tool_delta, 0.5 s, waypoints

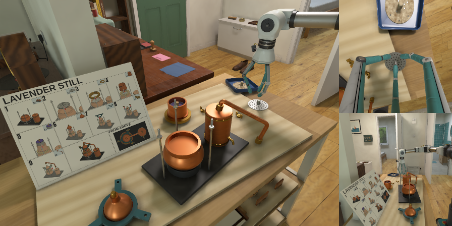R 355 504 827, -1 100 1, 95 1 -31, 34, tips 0 -23 199, 20 11 200, -20 12 200. Base. Camera 1329, -4 58 81, 100 7 0

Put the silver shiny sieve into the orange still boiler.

R470514500499499500499t500501500i500500500m500500500 B500500500
